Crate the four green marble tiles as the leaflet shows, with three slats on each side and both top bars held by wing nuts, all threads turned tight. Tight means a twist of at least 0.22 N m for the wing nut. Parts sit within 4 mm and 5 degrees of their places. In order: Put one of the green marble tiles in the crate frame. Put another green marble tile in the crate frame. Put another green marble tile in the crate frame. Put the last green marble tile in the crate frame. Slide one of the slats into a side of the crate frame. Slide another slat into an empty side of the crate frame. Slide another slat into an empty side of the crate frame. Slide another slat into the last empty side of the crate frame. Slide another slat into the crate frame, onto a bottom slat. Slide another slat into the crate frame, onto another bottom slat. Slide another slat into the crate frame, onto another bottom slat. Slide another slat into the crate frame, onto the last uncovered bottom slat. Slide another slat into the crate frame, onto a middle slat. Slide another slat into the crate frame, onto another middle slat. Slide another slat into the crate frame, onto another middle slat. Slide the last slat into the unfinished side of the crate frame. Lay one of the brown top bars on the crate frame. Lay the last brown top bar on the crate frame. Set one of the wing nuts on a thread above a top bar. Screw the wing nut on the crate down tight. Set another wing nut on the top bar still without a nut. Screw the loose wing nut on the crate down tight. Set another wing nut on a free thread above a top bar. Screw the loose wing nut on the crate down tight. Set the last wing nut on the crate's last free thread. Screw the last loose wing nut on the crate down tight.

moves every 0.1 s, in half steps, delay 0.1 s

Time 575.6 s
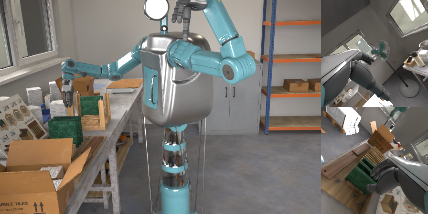C516 R369614658500600500496500400025t515527625i524566625m507566626e425581720 L518511487476586454527551581096t515512623i521394624m504394625e567546514

R485520388
R488524408
R492530436
R496532462
R497522482
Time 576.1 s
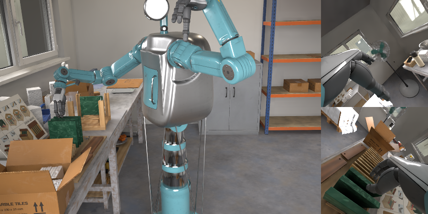C516 R367621637500600501495501400025t515527625i524566625m507566626e420584703 L518511487475586455527551581096t515512623i521394624m504394625e567546514

hold
R500500500
hold
hold
hold
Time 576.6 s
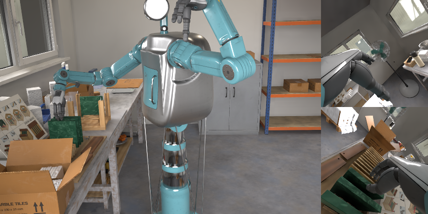C516 R367622636500600500495500400025t515527625i524566625m507566626e420584703 L518511487475586455527551581096t515512623i521394624m504394625e567546514

hold
R499502502
hold
hold
hold
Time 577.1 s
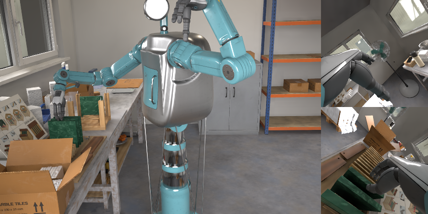C516 R366622636500600500495500400025t515527625i524566625m507566626e420584703 L518511487475586455527551581096t515512623i521394624m504394625e567546514

R500518500498500501500
R499536498
R501544498
R500536500t500504500i500498501m500496500
R501520502t501504499i500499500m500498499
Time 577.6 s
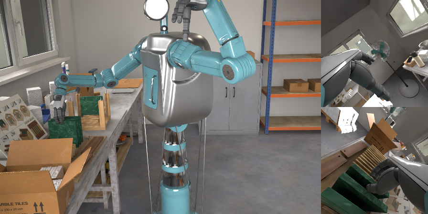C516 R366630636500600500494500400023t515528625i524566625m507565626e422587702 L518511487475586455527551581096t515512623i521394624m504394625e567546514

R502508506t501512497i499495499m500494498
Rt502521493i499490497m499490496
R501500502t503528489i498486496m499486495
Ri498488495m499487494
Rt503525489i498488496m499486494
